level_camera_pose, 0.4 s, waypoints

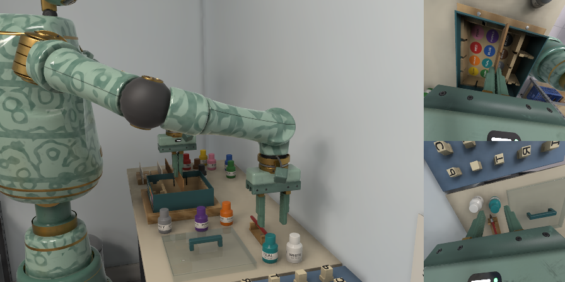R 128 392 837, -1 100 -1, -97 -1 -25, 42. L -111 390 1178, 0 100 -1, -97 0 -25, 2. Base. Camera 1299, 0 24 97, 100 2 0
R532598459499600499403499475042 L472598545500600499403500475002 B500500500

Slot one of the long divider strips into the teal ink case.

L472600545500600500403500475000
